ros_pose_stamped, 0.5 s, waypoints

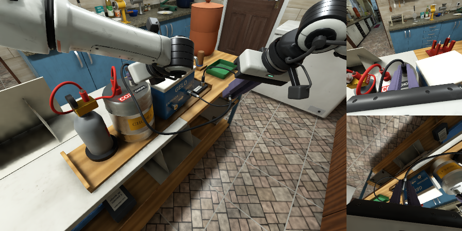R 528 -221 242, 50 18 -85, 2 98 22, 17. L 633 89 266, 68 52 -51, 61 -79 1, 17. Base. Head -5 44. Camera 152 -7 527, 72 -6 -70, -9 -100 0
right_pose: {position: {x: 0.5277, y: -0.2211, z: 0.2424}, orientation: {x: 0.040, y: 0.961, z: 0.103, w: 0.254}}
right_gripper: {position: 0.0166}
left_pose: {position: {x: 0.6328, y: 0.0890, z: 0.2664}, orientation: {x: -0.823, y: -0.281, z: -0.469, w: 0.155}}
left_gripper: {position: 0.0166}
base: {forward: 0.0000, left: 0.0000, turn_left: 0.000}
head: {pan: -0.087, tilt: 0.769}

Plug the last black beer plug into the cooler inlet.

right_pose: {position: {x: 0.5274, y: -0.2213, z: 0.2423}, orientation: {x: 0.040, y: 0.961, z: 0.103, w: 0.255}}
right_gripper: {position: 0.0000}
left_pose: {position: {x: 0.6340, y: 0.0889, z: 0.2700}, orientation: {x: -0.820, y: -0.280, z: -0.474, w: 0.154}}
left_gripper: {position: 0.0296}
head: {pan: -0.085, tilt: 0.769}
